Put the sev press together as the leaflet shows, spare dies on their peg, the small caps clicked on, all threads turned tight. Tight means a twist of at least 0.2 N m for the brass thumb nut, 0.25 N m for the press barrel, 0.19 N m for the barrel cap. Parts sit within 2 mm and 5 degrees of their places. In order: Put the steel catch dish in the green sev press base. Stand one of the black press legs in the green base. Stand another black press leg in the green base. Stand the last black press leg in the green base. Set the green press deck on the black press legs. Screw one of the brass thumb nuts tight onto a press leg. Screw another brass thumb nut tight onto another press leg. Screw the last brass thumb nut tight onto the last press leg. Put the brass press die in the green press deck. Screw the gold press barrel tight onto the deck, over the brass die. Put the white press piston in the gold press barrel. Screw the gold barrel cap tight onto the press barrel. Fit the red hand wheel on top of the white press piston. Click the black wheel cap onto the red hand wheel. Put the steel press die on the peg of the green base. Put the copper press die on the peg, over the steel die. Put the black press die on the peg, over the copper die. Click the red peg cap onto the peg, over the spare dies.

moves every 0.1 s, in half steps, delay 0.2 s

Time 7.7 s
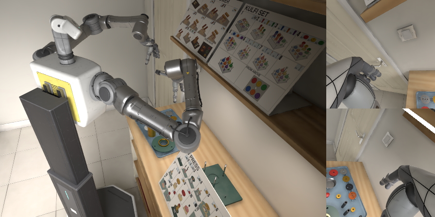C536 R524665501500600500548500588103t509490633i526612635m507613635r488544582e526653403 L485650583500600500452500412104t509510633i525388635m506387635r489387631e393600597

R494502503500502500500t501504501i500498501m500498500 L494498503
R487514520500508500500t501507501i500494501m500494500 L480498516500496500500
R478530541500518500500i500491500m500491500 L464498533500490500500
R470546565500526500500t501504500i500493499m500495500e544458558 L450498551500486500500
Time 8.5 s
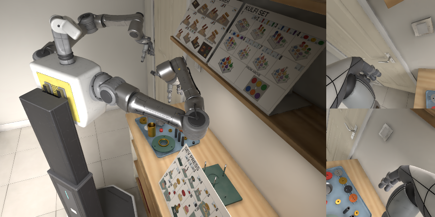C536 R518676515500600499565501576087t510499634i526602635m506604635r490544571e535645415 L475650594500600500460500408104t509510633i525388635m506387635r489387631e384600601

R462570579503532499500t500501500i500499500m500499500r500499500e516554644 L443496556500484500500
R461572577501532498500i500502500e510534639 L442496557500484500500
R460576574501532498500t499495499r500500501e502524632 L438500560500484500500
R463580573500530500500e491522622 L439498563500486500500
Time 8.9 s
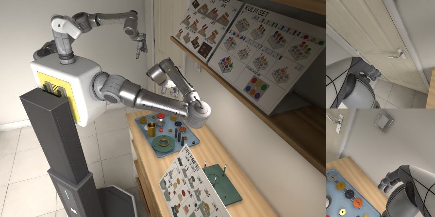C536 R512691532499600500582501558079t511504635i526599636m506600635r490543571e541655444 L464650607500600500471500404104t509510633i525388635m506387635r489387631e373600606

R467584571500530500500e485520612 L443498560502486501500
R470586565501528498500e482514606 L451498549501486503500
R471590559501526498500e479512598 L463498535499490502500
R473594554500522500500e473512592 L479498518500494500500
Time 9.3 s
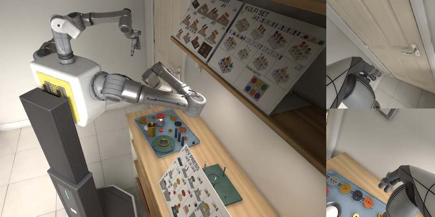C536 R505708547500600499592501538084t510500634i526601635m506601635r490543571e540660470 L453650620500600500481500402104t509510633i525388635m506387635r489387631e362600608

R476596549500520500500e471508584
R480600542503518499500e469506579
R483602536503516499500e468504573
R486604526502512501500e467506566
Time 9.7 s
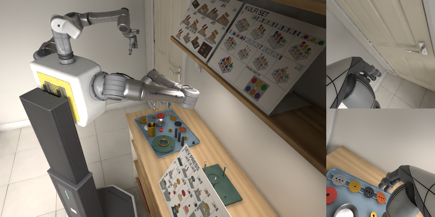C536 R500729558500600499597500523085t510500634i526601635m506601635r490544571e535662489 L449650624500600500485500401104t509510633i525388635m506387635r489387631e358601609

R490598519500508500500e466516550
R494582508500506500500e471530528
R496560503
R496532498502500501500
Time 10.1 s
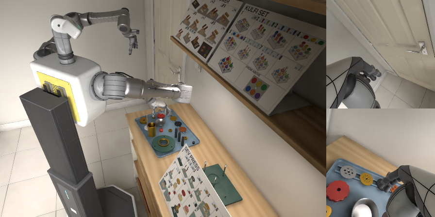C536 R498750564500600499599500515085t510500634i526601635m506601635r490544571e528664502 L449650624500600500485500401104t509510633i525388635m506387635r489387631e358600609

hold
hold
hold
hold
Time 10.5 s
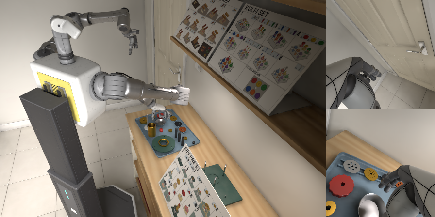C536 R497756564500600500599500514085t510500634i526601635m506601635r490544571e525668504 L449650623500600500485500401104t509510633i525388635m506387635r489387631e358600609

hold
L497498496
R499496497 L496496495
hold
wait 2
